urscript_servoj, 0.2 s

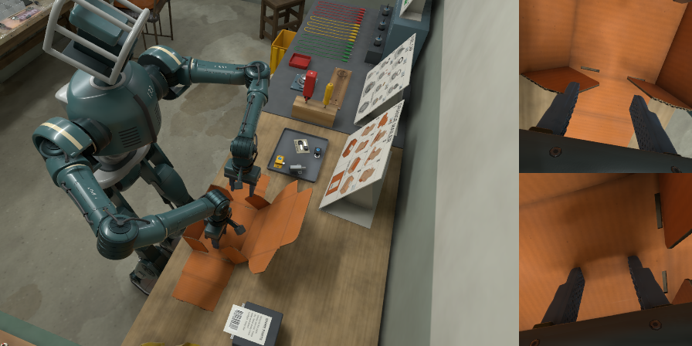R joints 87 25 -110 96 -95 69 -116, 441 -80 15, 0 0 -100, 14 -99 0, 49. L joints 92 27 -100 101 90 -81 -8, 438 76 103, 0 0 -100, -99 -15 0, 57. Torso joints 374. Base. Camera 804 -584 1100, -27 58 -77, 88 47 5
servoj([1.5221, 0.4348, -1.9118, 1.6768, -1.6575, 1.2126, -2.0195]) # right
rq_move(141) # right
servoj([1.6103, 0.4739, -1.7402, 1.7598, 1.5734, -1.4198, -0.1379]) # left
rq_move(123) # left
set_torso([0.374])
set_base([0.000, 0.000, 0.0000])

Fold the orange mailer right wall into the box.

servoj([1.5016, 0.4352, -1.9199, 1.6607, -1.6666, 1.1912, -2.0266]) # right
rq_move(140) # right
servoj([1.6273, 0.4711, -1.7000, 1.6586, 1.6613, -1.4813, -0.2448]) # left
rq_move(41) # left
